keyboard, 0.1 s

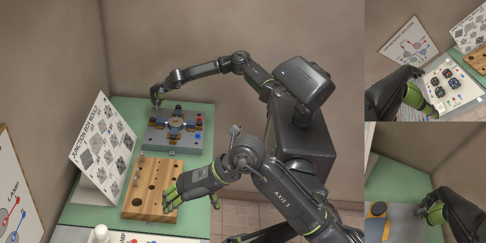R -95 1075 1454, -3 100 5, -83 -5 56, 7, tips 14 35 124, 24 57 125, 6 58 125, -10 43 56, -22 42 51. L 45 702 545, 0 100 0, 100 0 -9, 96, tips 15 12 123, 21 -106 124, 4 -106 125, -13 -107 122, -28 -104 102. Base. Camera 1173, 2 63 77, 100 -3 0

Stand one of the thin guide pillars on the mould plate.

R> x1 thumb -1 -5 1 index 1 3 1 middle 0 3 1
